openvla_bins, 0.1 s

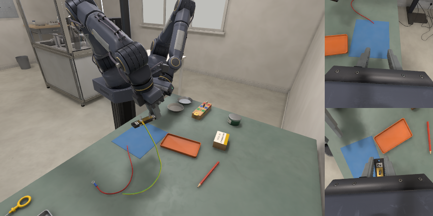R -26 20 615, 25 70 66, 63 40 -67, 24. L -51 -17 782, -46 86 -20, -80 -31 51, 42. Camera 489, 2 -86 -51

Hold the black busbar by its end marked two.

120 127 142 128 117 121 0 128 128 128 128 128 128 97
